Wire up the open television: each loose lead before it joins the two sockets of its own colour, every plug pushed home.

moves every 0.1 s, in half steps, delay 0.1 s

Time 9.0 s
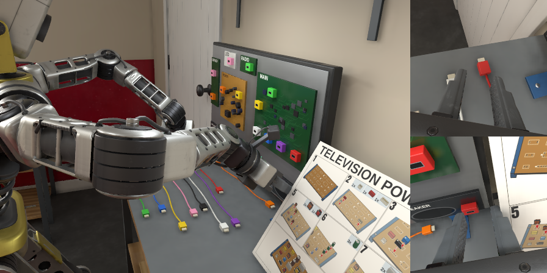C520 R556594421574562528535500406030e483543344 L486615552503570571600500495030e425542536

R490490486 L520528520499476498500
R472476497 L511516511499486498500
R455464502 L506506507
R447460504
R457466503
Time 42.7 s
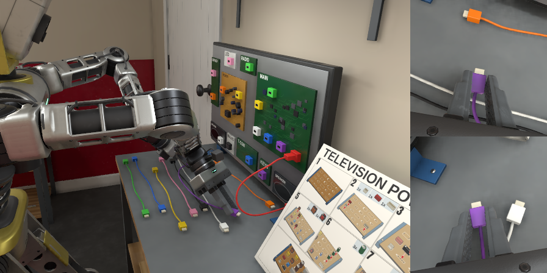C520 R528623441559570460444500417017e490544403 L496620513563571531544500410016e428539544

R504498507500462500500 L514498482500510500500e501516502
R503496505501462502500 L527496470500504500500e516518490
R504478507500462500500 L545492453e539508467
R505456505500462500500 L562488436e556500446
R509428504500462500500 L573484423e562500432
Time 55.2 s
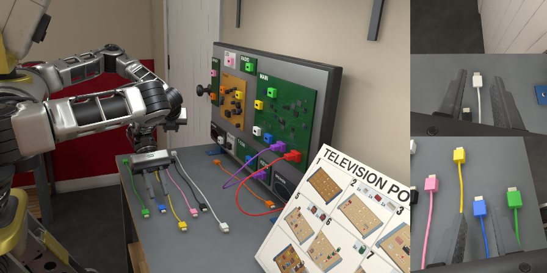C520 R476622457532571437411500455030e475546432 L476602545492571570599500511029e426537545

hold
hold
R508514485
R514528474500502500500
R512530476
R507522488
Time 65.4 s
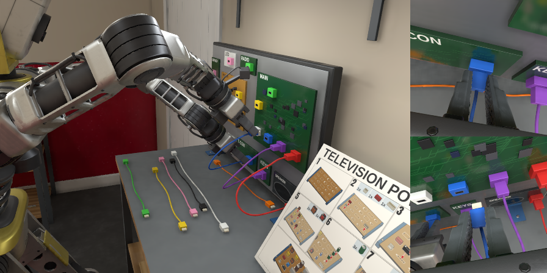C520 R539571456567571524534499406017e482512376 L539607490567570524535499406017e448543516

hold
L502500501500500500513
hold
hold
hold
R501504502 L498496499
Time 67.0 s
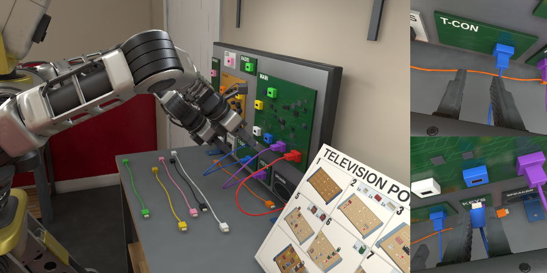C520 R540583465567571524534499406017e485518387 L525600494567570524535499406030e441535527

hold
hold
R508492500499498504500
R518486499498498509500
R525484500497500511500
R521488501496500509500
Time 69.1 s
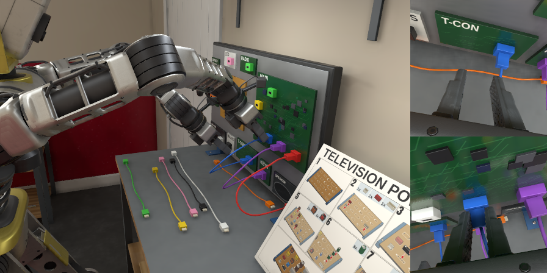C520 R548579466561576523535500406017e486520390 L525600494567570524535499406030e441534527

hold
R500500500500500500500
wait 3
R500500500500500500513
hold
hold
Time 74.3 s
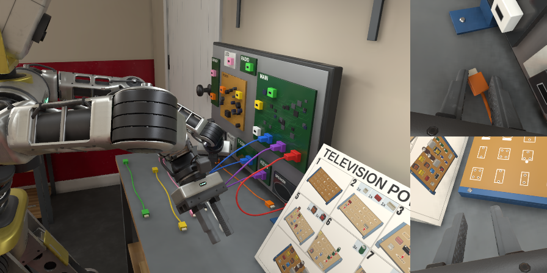C520 R518609394548571448426500432030e486534360 L519626534512571570599500484026e449559513

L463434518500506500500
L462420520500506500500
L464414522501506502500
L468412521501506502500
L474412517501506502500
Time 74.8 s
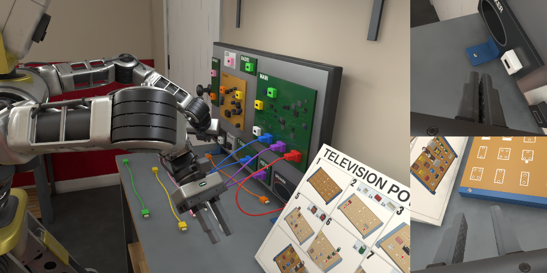C520 R518609394548571448426500432030e486534360 L509606539516570569597500477000e441543529

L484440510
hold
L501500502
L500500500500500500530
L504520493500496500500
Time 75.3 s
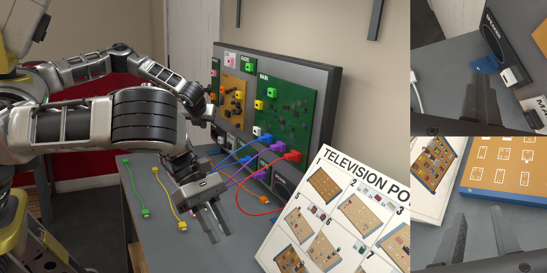C520 R518609394548571448426500432030e486534360 L507596541518570569597500475000e436535534

L512554484500486500500
L517580479500480500500
L519584476500480500500
L515576477499482498500
L513566480499484498500
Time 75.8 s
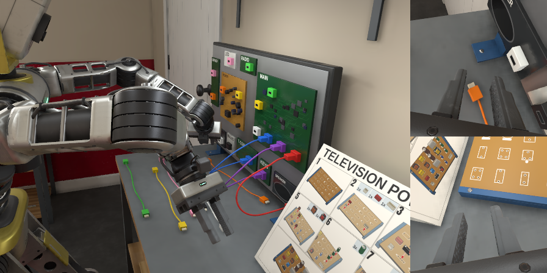C520 R518609394548571448426500432030e486534360 L510613536508571570599501489030e444545525

L510548485500490500500
L506528490500494500500
L503512497
hold
hold
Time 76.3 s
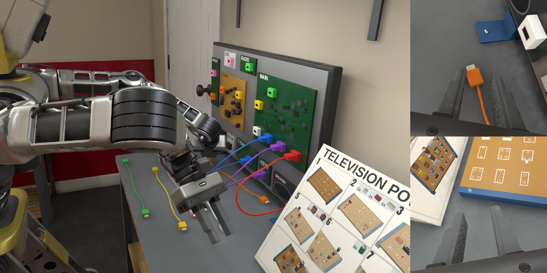C520 R518609394548571448426500432030e486534360 L512622533502571571600500497030e448555516

L501502502
L498516509500492500500
L496530516500486500500
L496530516500490500500
L499520513
L500510506
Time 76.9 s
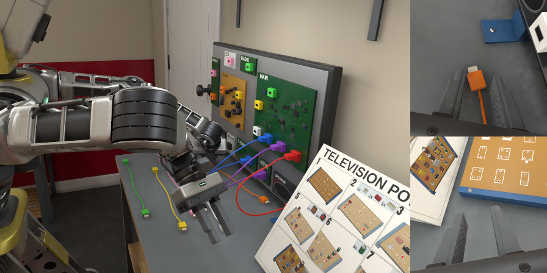C520 R518609394548571448426500432030e486534360 L512627536498571571600500503030e448559514

hold
hold
hold
L500500500498500501470
hold
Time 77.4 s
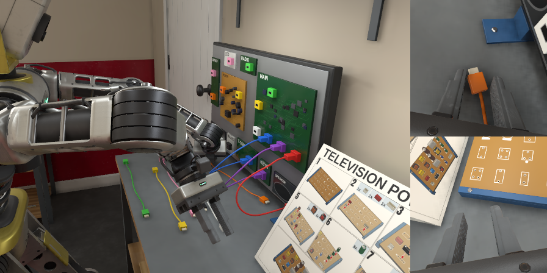C520 R518609394548571448426500432030e486534360 L511628537498571571600500503029e448560513

hold
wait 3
L499494502
L497482503502504499500
L491464506500508500500
L485442512500512500500
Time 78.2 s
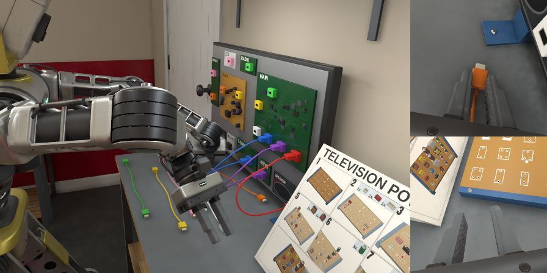C520 R518609394548571448426500432030e486534360 L511626537499571571600500502017e448559515

L479424516500516500500
L479414516500518500500
L483410513500518500500
L485406512501518502500
L488406509501518502500
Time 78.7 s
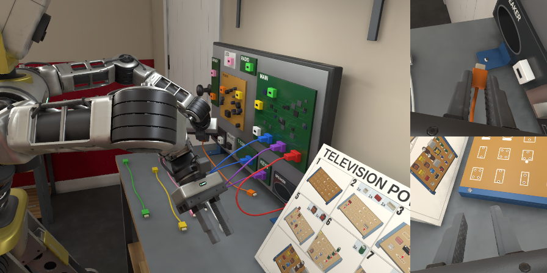C520 R518609394548571448426500432030e486534360 L507606540510571570599499487017e440542531

L491406505498516501500
L494406500500514500500
L498404499500514500500
L502402493500514500500
L506400492500512500500
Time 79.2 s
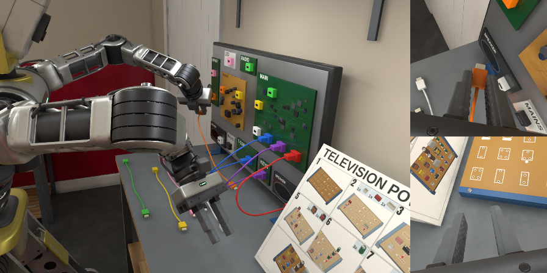C520 R518609394548571448426500432030e486534360 L504580541520571567596500471017e431527537

L509400487500512500500
L512400482500512500500
L509406473501510502500
L506416461501508502500
L499434451502508499500
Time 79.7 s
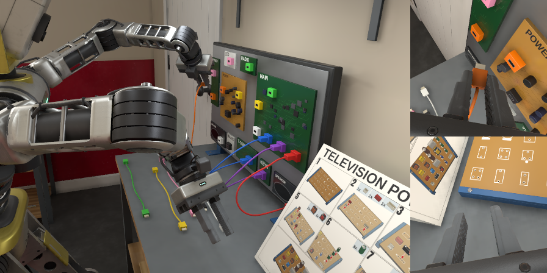C520 R518609394548571448426500432030e486534360 L506554537527571565592500461017e427516534

L487452437501506498500
L477470423500504500500
L470486413e504472468
L466500404500502500500e501464458
L463508400500502500500e497456449
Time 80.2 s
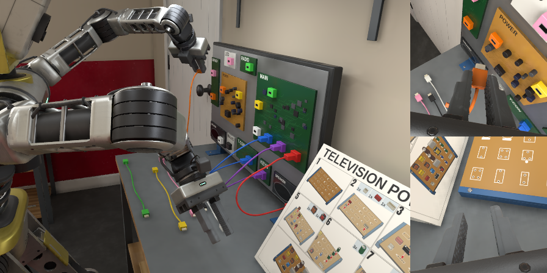C520 R518609394548571448426500432030e486534360 L502542519531571563590500456017e428508527

L463512400e500462444
L464514402e501466440
L467516407498502501500e502470437
L471514415e505480443
L475514422e505484443
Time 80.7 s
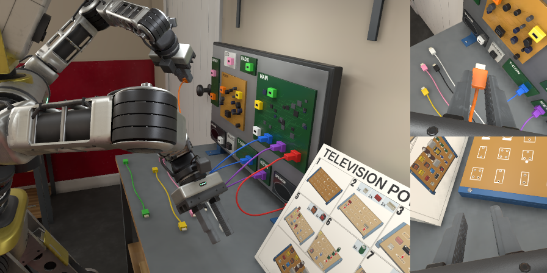C520 R518609394548571448426500432030e486534360 L493545492532571563589500455017e428498511

L479512431e499482442
L483508443500502500500e499486451
L486506454
L489506468
L494504479
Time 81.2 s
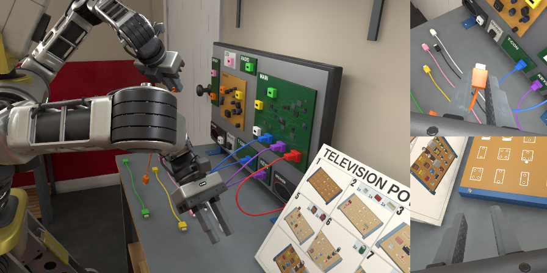C520 R518609394548571448426500432030e486534360 L487548474533571563589500454017e429494498

L496502486
hold
L499500498
hold
hold
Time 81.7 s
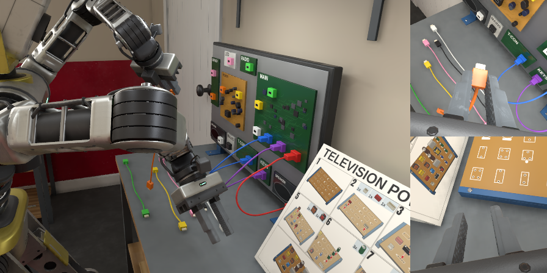C520 R518609394548571448426500432030e486534360 L486548471533571562589500454017e429495496

hold
hold
hold
hold
hold
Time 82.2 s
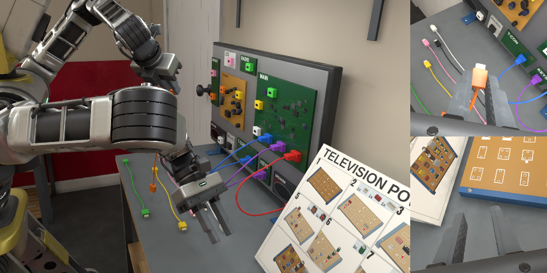C520 R518609394548571448426500432030e486534360 L486548471533571562589500454017e429495496

hold
hold
hold
hold
hold
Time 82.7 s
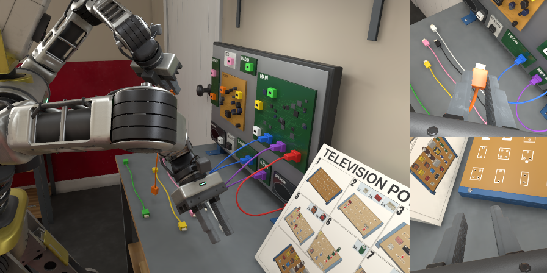C520 R518609394548571448426500432030e486534360 L486548471533571562589500454017e429495496

hold
hold
hold
hold
hold
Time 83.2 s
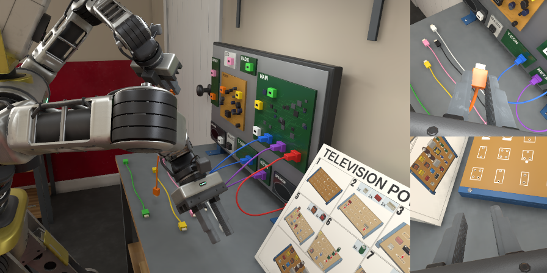C520 R518609394548571448426500432030e486534360 L486548471533571562589500454017e429495496

hold
hold
hold
hold
hold
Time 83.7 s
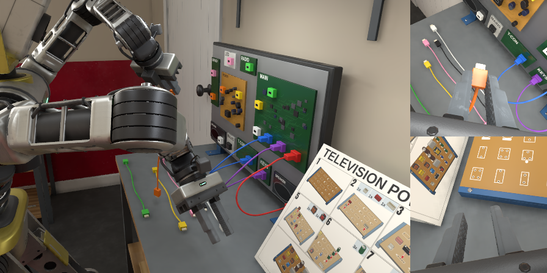C520 R518609394548571448426500432030e486534360 L486548471533571562589500454017e429495496

hold
hold
hold
hold
hold
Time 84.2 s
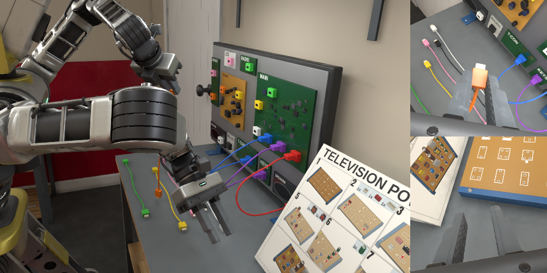C520 R518609394548571448426500432030e486534360 L486548471533571562589500454017e429495496

hold
hold
hold
hold
hold
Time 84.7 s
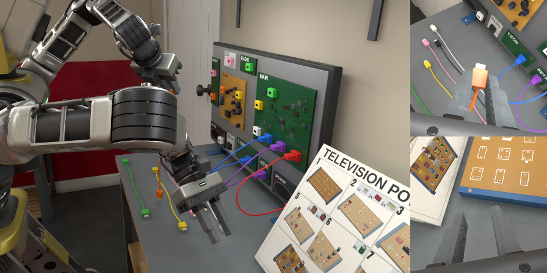C520 R518609394548571448426500432030e486534360 L486548471533571562589500454017e429495496

hold
hold
hold
hold
hold
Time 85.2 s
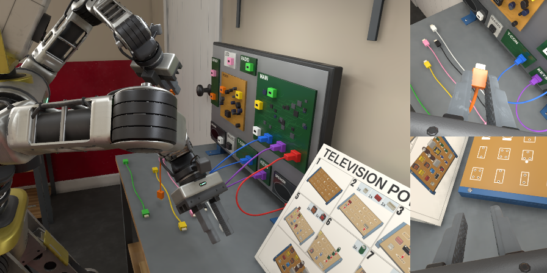C520 R518609394548571448426500432030e486534360 L486548471533571562589500454017e429495496

hold
hold
hold
hold
hold
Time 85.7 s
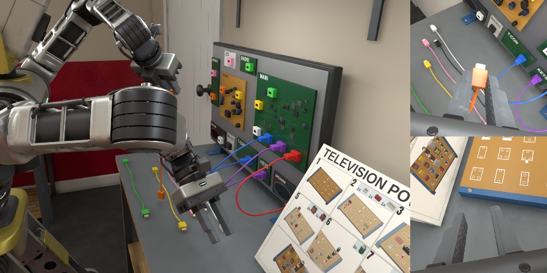C520 R518609394548571448426500432030e486534360 L486548471533571562589500454017e429495496

hold
hold
hold
hold
hold
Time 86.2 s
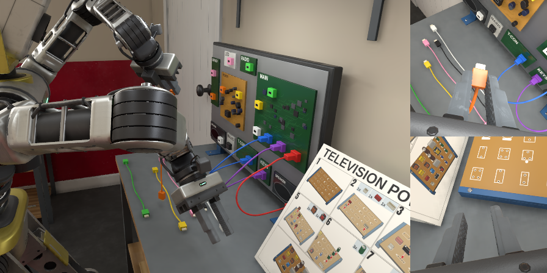C520 R518609394548571448426500432030e486534360 L486548471533571562589500454017e429495496

L499506502500498500500
L495514505500494500500
L489530511501486502500
L482544517501480502500
L474550528502474499500
L467548540502468499500
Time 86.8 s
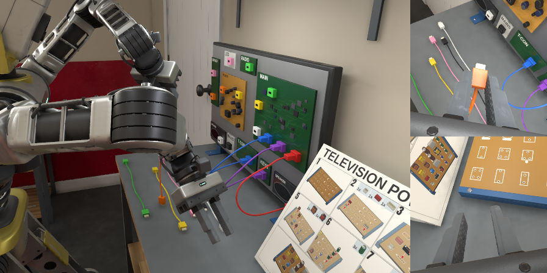C520 R518609394548571448426500432030e486534360 L484554473527571565593500462017e431496496

L461540550500466500500
L457532557498466501500
L455528564500466500500e491500537
L454528566500468500500e488498540
L454532568500472500500e487502545
